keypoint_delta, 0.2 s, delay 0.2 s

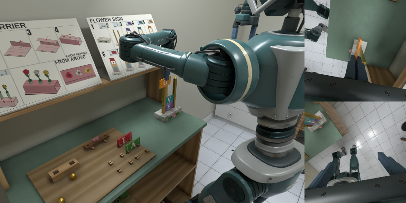R 447 174 981, 0 100 0, 89 0 45, 110. L 76 358 945, 0 100 -1, -73 0 68, 3. Base. Camera 639, 0 47 88, 100 -1 0

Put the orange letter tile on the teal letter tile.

R500500500 L539463573502500498496500504
